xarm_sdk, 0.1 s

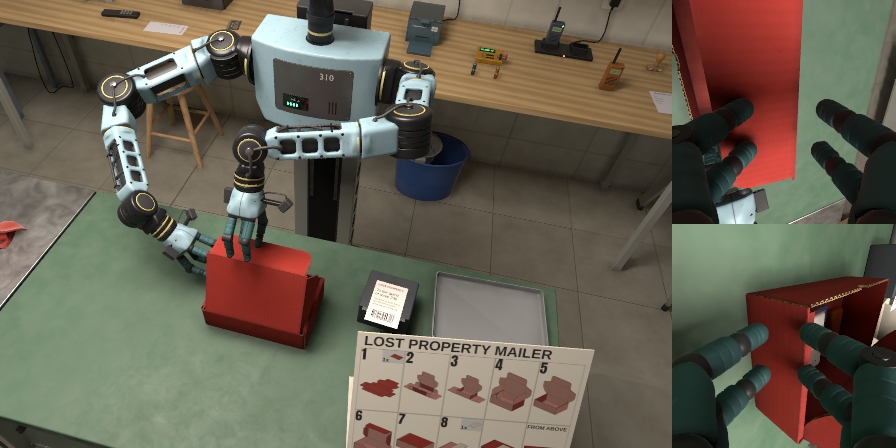R 481 -143 891, 1 74 -67, 0 67 74, 21, tips 18 -19 131, 19 19 131, -19 19 131, -19 -19 131. L 531 -34 1055, 38 -1 -92, 92 -3 38, 44, tips 19 31 131, 19 -29 131, -19 -29 131, -19 30 131. Base. Camera 1163 267 1882, -66 -12 -74, -23 97 5
right.set_servo_cartesian([480.8, -143.3, 890.9, 131.9, 0.5, 179.7])
right.set_gripper_position(163)
right.move_thumb(18.4, -18.8, 131.2)
right.move_index(18.6, 18.9, 131.0)
right.move_middle(-18.6, 18.5, 131.0)
right.move_ring(-18.6, -18.9, 131.3)
left.set_servo_cartesian([531.5, -34.5, 1055.3, 157.6, -0.3, 88.3])
left.set_gripper_position(333)
left.move_thumb(18.5, 30.5, 131.2)
left.move_index(18.6, -29.5, 130.9)
left.move_middle(-18.6, -29.5, 130.7)
left.move_ring(-18.6, 30.1, 131.1)
base.move(0.0, 0.0, 0.0)

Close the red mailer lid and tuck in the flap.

right.set_servo_cartesian([480.0, -143.6, 876.7, 133.8, -0.2, 179.9])
right.set_gripper_position(49)
right.move_thumb(18.4, -18.6, 131.5)
right.move_index(18.6, -3.8, 121.2)
right.move_middle(-18.6, 1.2, 125.8)
right.move_ring(-18.6, -19.2, 131.4)
left.set_servo_cartesian([508.0, -34.1, 1023.3, 152.1, -0.1, 87.8])
left.set_gripper_position(335)
left.move_thumb(18.5, 30.6, 131.2)
left.move_index(18.6, -30.0, 131.0)
left.move_middle(-18.6, -29.9, 130.8)
left.move_ring(-18.6, 30.3, 131.1)
